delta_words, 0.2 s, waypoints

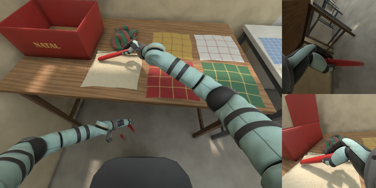R -87 387 491, -83 54 13, 10 -10 99, 14, tips 13 25 104, 18 49 105, 4 55 105. L -91 771 231, 16 94 30, -93 25 -28, 17, tips 13 -23 104, 18 -53 106, 3 -52 105. Base. Head 0 46. Camera 1264, 0 86 52, 100 0 0

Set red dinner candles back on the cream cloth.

R right 6 down 15 near 1 tipaway 0 close 14t500507498i500500500m501492497 L right 0 close 15t501486496i499511496m501503498
